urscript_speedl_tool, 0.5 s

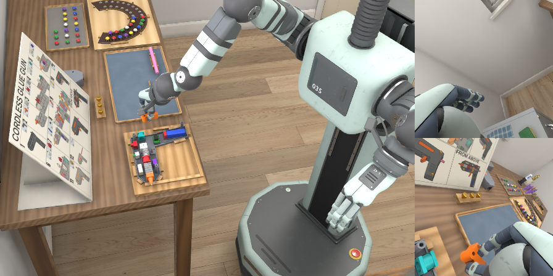R -128 1023 1041, 0 100 -1, -56 1 83, 2, tips 16 29 105, 15 49 106, 6 38 53, -8 36 47. L 314 791 561, 0 100 0, 80 0 60, 81, tips 13 10 103, 18 -89 104, 3 -89 105, -11 -90 102. Base. Camera 1096, 3 73 68, 100 -4 0

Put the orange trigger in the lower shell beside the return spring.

speedl(in_tool([0.053, -0.171, 0.014, -0.01, -0.01, 0.63]), a=5) # right
rq_move(254) # right
set_thumb([0.000, 0.000, 0.000]) # right
set_index([0.000, 0.000, 0.000]) # right
set_middle([0.000, 0.000, 0.000]) # right
set_ring([0.000, 0.000, 0.000]) # right
speedl(in_tool([-0.001, 0.000, 0.000, 0.00, 0.00, 0.00]), a=5) # left
rq_move(0) # left
set_thumb([0.000, 0.000, 0.000]) # left
set_index([0.000, 0.000, 0.000]) # left
set_middle([0.000, 0.000, 0.000]) # left
set_ring([0.000, 0.000, 0.000]) # left
set_base([0.000, 0.000, 0.000])
